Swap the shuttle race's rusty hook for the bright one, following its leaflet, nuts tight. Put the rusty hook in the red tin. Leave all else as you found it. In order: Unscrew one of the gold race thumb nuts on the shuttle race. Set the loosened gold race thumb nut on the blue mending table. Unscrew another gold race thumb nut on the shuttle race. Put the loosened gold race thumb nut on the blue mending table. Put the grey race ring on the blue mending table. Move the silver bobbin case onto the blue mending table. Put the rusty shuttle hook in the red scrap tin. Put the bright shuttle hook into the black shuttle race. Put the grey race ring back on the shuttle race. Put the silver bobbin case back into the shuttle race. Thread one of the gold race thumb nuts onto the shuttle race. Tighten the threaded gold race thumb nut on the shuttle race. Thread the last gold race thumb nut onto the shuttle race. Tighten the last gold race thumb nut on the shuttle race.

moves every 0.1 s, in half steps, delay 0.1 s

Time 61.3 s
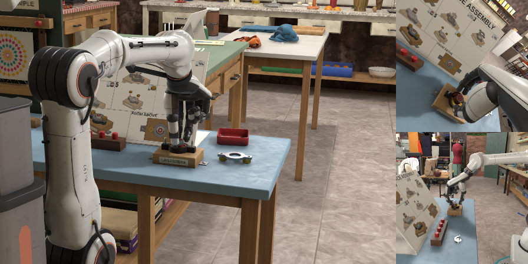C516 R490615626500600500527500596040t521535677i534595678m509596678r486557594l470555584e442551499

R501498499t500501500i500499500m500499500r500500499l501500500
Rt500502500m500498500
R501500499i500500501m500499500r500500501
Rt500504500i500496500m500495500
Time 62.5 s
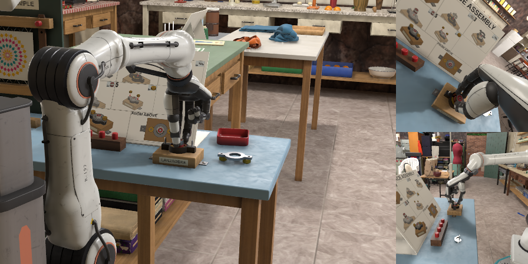C516 R490615625500600500527500596018t521544677i534583679m509583678r486557594l470555585e442551499

Rt500508498i499495498m500498498r500500498l500500499
Rt501514497i499493498m500497498r500500496l500500496
Rt501512497r500500496l501500496
Rt501511497i499493498m499496498r500500496l501501496
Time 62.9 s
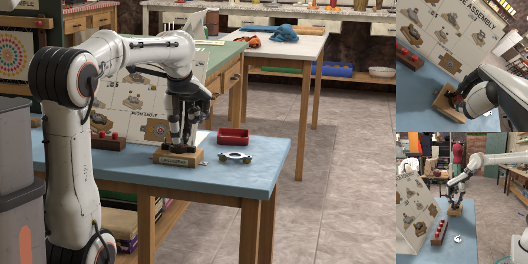C516 R490615625500600500527500596016t521546677i534583678m509582678r486557591l470555582e442551499

R500490500m499495498r500500496l501501496
R500480500r500500496
R500466497r500501496l500501497
R494454497r500501496l500501497
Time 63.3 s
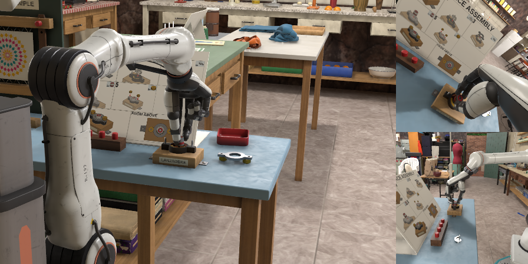C516 R490613626500600500527500596014t522547676i535582678m508582678r486557586l470556578e442551499

R466448501
R432452505r499501496l500501497
R409478507t501511497i498493498m500495498
R403516507500502500500t501513497i498492498m500494498r499502498l500501498
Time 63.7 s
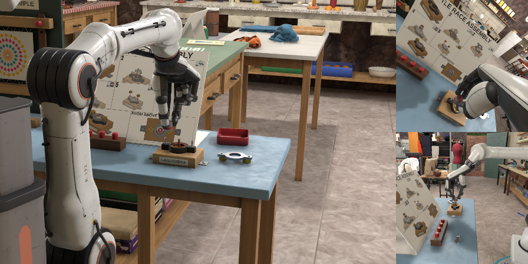C516 R480602626500600500527500596014t522547676i535582678m508582678r486558582l469558574e442551497

R412552507t501514496i498491497m500493497r500502498l500501499
R430570504l500501499
R455580501r500502499
R479572500
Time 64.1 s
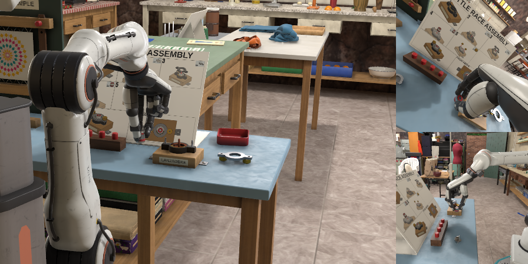C516 R462615628501600500528500596014t522547676i534581678m509582677r486560580l469559572e443552493

R494552500
R500530497
R502512496
hold
